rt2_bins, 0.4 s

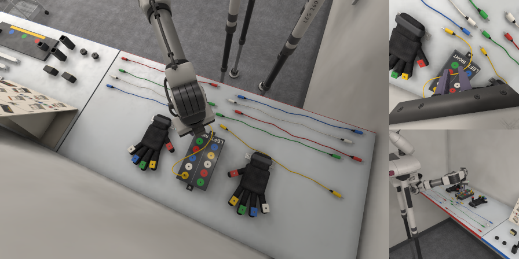R 747 3 973, 0 1 -100, -82 57 0, 21. Base. Camera 873 119 1534, -21 -21 -95, -50 86 -7

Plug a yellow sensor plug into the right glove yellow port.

0 111 122 130 101 147 173 207 128 128 128
